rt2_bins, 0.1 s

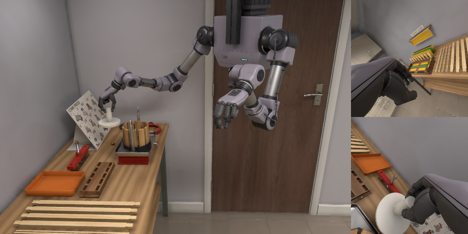R 535 -520 272, -1 -5 -100, 88 -48 1, 23, tips 14 24 124, 22 62 125, 5 62 125, -12 42 56, -28 39 51. L 509 288 410, 29 6 -95, -96 0 -29, 22, tips 15 -28 124, 22 -66 126, 5 -65 125, -11 -40 66, -27 -37 60. Base. Camera 1259 910 815, -61 -71 -36, -75 66 -3

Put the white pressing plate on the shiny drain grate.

0 114 139 132 128 128 118 234 128 128 128 128 128 128 128 128 128 128 128 128 128 128 128 128 128 128 128 128 128 196 128 128 128 128 128 128 128 128 128 128 128 128 128 128 128 128 128 128
